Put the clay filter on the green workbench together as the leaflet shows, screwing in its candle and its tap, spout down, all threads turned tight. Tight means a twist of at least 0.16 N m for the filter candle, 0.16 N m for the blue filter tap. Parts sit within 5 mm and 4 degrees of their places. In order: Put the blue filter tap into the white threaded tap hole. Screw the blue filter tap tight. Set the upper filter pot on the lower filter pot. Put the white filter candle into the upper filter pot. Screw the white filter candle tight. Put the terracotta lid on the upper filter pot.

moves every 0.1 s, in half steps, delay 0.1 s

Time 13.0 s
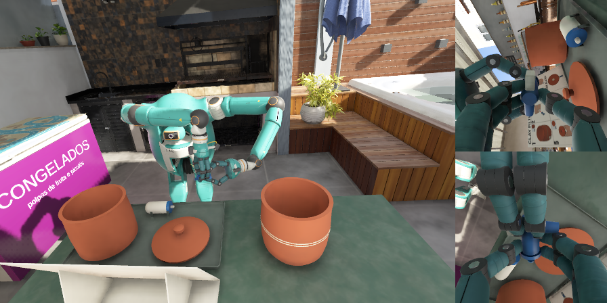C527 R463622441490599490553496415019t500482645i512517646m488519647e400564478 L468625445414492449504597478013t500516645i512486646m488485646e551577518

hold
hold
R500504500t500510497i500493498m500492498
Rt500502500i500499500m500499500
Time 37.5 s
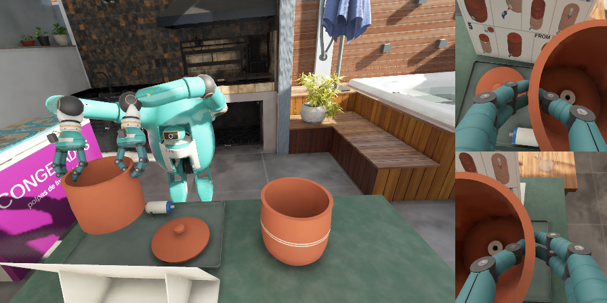C527 R369585401502585447400500496001t500491646i512509646m488509647e318548487 L417587404502584446400500496002t500511645i512493646m488491646e473539484

R552416493498490498500e550466487 L550416509500490500500e524466520
R552414493498490498500e554468487 L550418509500490500500e520468518
R546428495500492500500e554474485 L544428507500492500500e514474518
R538434495498494500500e548474491 L536436507500494500500e508476514
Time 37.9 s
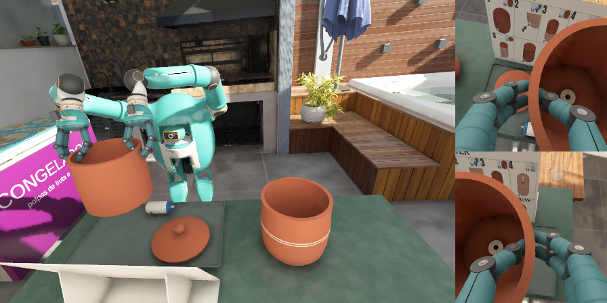C527 R380568399506585447401500489001t500491646i512509646m488509647e329542484 L427570405506584446401500489002t500511645i512493646m488491646e478532488

R530450497498494500500 L528450506500494500500e506484514
R518468500 L518468506
R510478502 L508480504
L502490504
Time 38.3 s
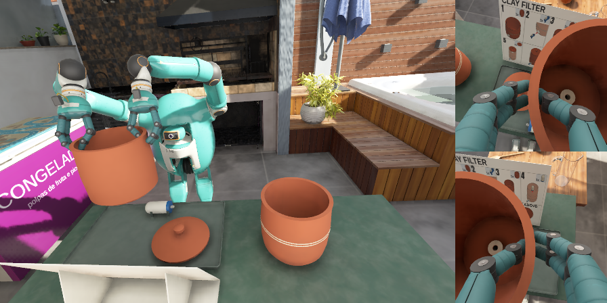C527 R385561398507585447401500486001t500491646i512509646m488509647e335539483 L432563405507584447401500487002t500511645i512492646m488491646e479530490

hold
hold
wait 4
B500501500
B501504501
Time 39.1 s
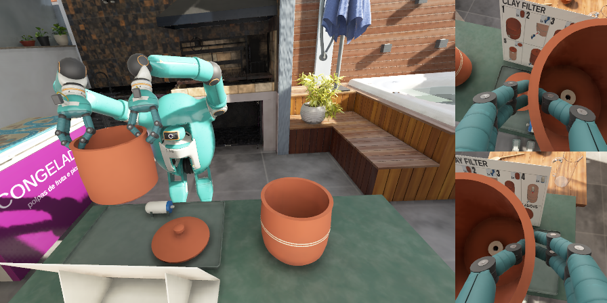C527 R385561398507585447401500487001t500491646i512509646m488509647e335539483 L432563405507584447401500487002t500511645i512492646m488491646e479530490

R502494504 L502494506 B503508503
B506513504
B507517505
B509521506
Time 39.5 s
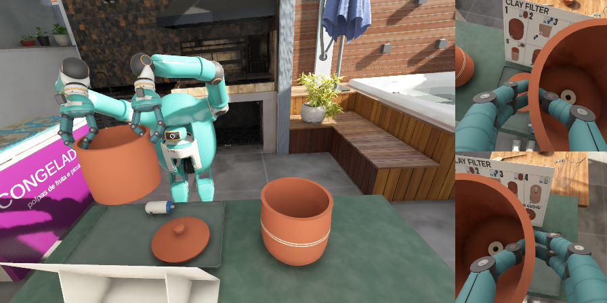C527 R390561397508585447401500486001t500491646i512509646m488509647e341539480 L437563404508584447401500486002t500511645i512492646m488491646e485530489

B510525507
R502494504 B511528508
B512531509
B513533510
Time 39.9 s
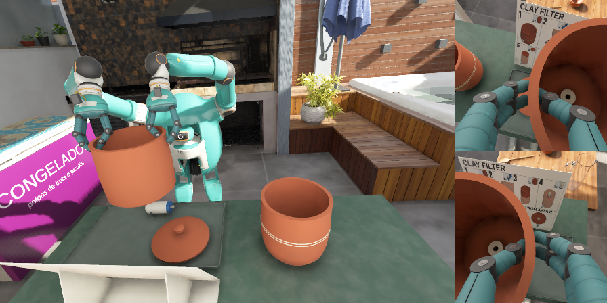C527 R405561392509585447401500483001t500491646i512509646m488509647e355539474 L452563401509584447401500484002t500511645i512492646m488491646e499530486

B514535511
B515537511
B515538511
B515538511
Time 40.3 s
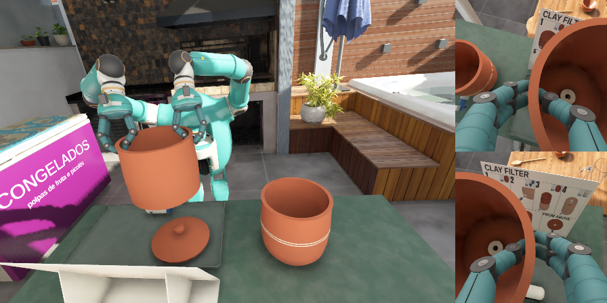C527 R427561386510585448402500480001t500491646i512509646m488509647e374539467 L473563397511584447402500481002t500511645i512492646m488491646e518530483

L500494504 B515538511
B515538511
B514536511
B514534510
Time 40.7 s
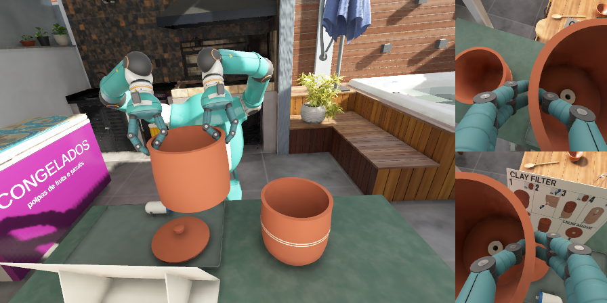C527 R450561381512585448403500477001t500491646i512509646m488509647e394539460 L496563393512584448403500477002t500511645i512492646m488491646e537530481

B513532509
B512530509
B510527508
B509523507
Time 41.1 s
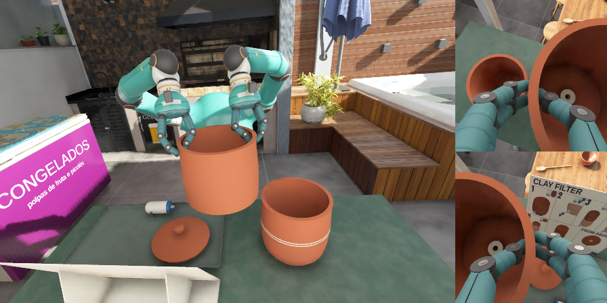C527 R469561377513585448403500474001t500491646i512509646m488509647e410539455 L515563390514584448403500475002t500511645i512492646m488491646e552530480

B508519506
B506515504
B505511503
B503506502
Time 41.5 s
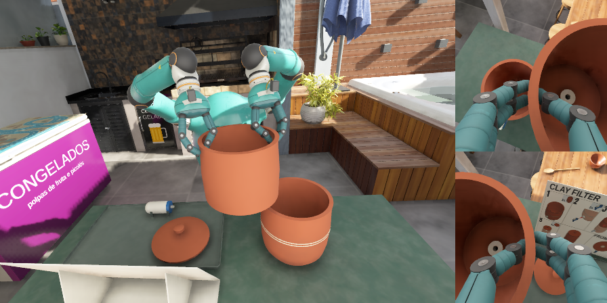C527 R480561376514585449404500473001t500491646i512509646m488509647e419539452 L525563389515584448404500473002t500511645i512492646m488491646e561530479

hold
hold
hold
hold
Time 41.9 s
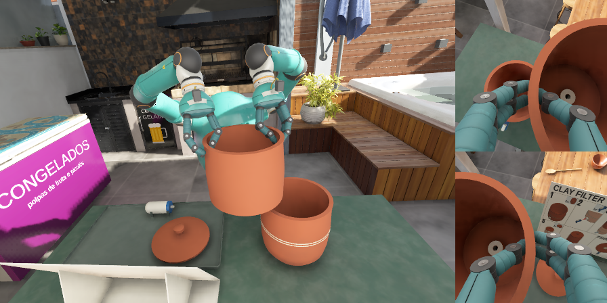C527 R481561375514585449404500473001t500491646i512509646m488509647e420539452 L526563389515584448404500473002t500511645i512492646m488491646e561530479

hold
hold
hold
hold
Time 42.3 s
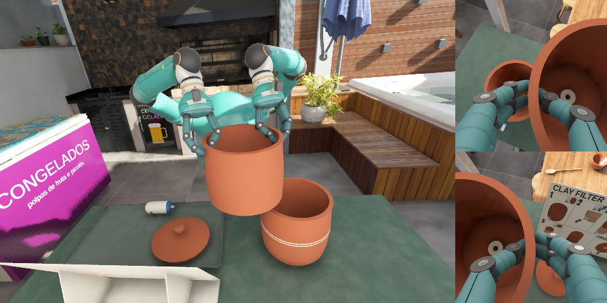C527 R481561375514585449404500472001t500491646i512509646m488509647e420539452 L527563389515584448404500473002t500511645i512492646m488491646e561530479

R504490506 L504490506
R510484506 L510484506
R520474506 L520474506
R526466508 L528466508
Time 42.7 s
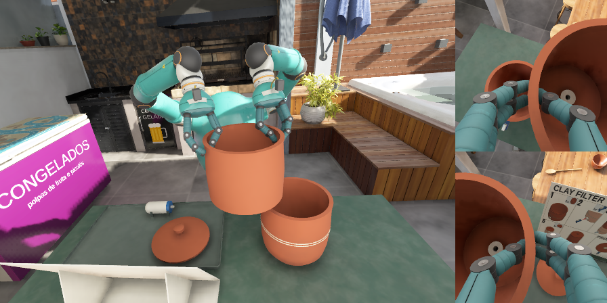C527 R482560376514585449404500472001t500491646i512509646m488509647e422538452 L528562389515584448404500473002t500511645i512492646m488491646e562529480

R536458509500500500500 L538460509
R546454509 L546456509
R552462509 L554462511502500500500
R558470511500500500500 L558470511
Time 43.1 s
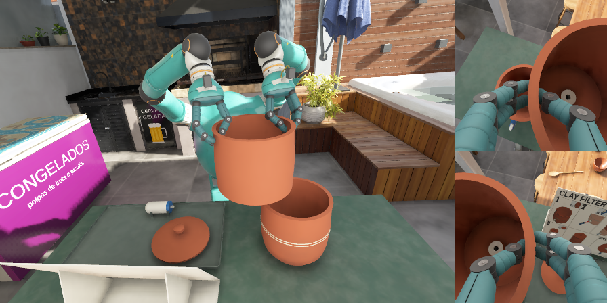C527 R491552377514585449404500472001t500491646i512509646m488509647e434535452 L537554390515584448404500473002t500511645i512492646m488491646e566528482

R560482511 L560484511
R562492509 L562496511e544498515
R560506509 L560508511e548500519
R556518509500500500500 L556518511500500502500e548504517
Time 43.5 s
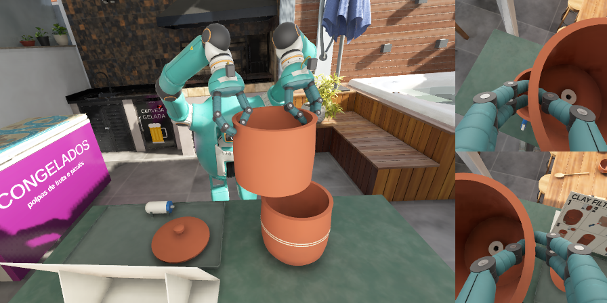C527 R505551378514585450404500472001t500491646i512509646m488509647e448535453 L550553392515585449404500473002t500511645i512492646m488491646e576528485

R550528509 L550528511e548508515
R544538509 L544538509e548516513
R534536507 L534538507500500500500e540514513
R524532508500500500500 L526534508e532512511
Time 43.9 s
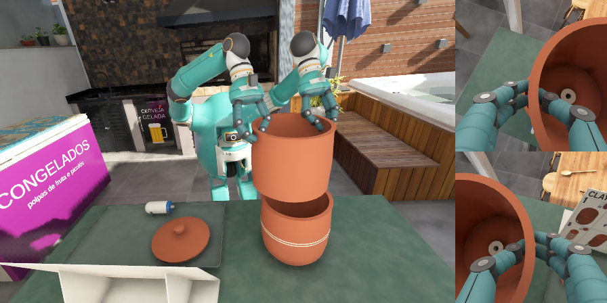C527 R515559379514586450404499472001t500491646i512509646m488509647e454538452 L561561393514585449404500473002t500511645i512492646m488491646e586531488

R514526506 L514526508e522510506
R508522504 L508520506e512508502
R502510504 L502510504500500500500e506502502
R498502504 L500504504e502500500
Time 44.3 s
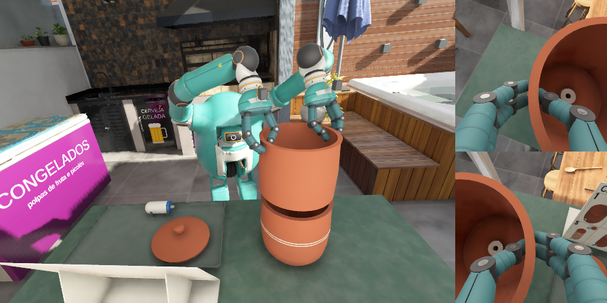C527 R519565380514586450404499472001t500491646i512509646m488509647e453540451 L564568394514585450404500473002t500511645i512492646m488491646e589533489

hold
R498496504
hold
hold
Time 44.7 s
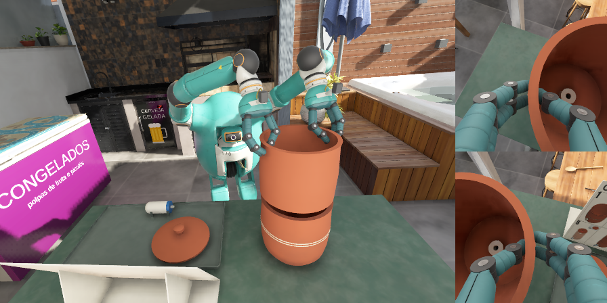C527 R519566380514586450404499472001t500491646i512509646m488509647e453541451 L564568394514585450404500473002t500511645i512492646m488491646e590533489

Ri500481490
hold
R498492504
hold
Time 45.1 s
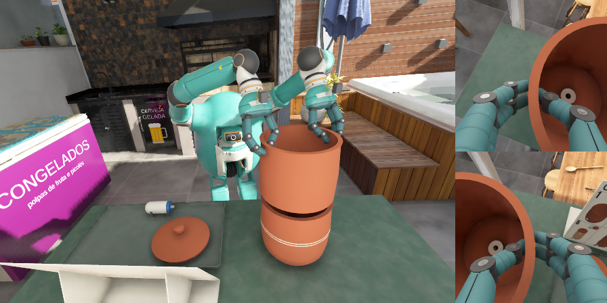C527 R519566380514586450404499472001t500491646i512509646m488509647e453541451 L564568394514585450404500473002t500511645i512492646m488491646e589533489

R496492504
hold
hold
hold
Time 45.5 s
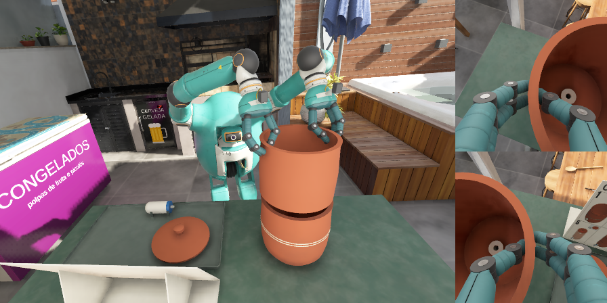C527 R518566380514586450404499472001t500490646i512509646m488509647e453541451 L564568394514585450404500473002t500511645i512493646m488492646e589533489

R500496504 L500496504
R500498504 L502500506
R502502506 L502504506
R500504504 L502504504
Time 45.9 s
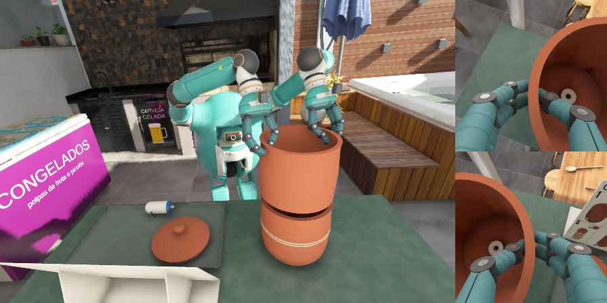C527 R519567380514586450404499472001t500490646i512509646m488509647e453541451 L564569394514585450404500473002t500511645i512493646m488492646e590533489

R498504504 L500504504
R498504504 L500504504
R498502504 L500504504
R498504504 L500504504
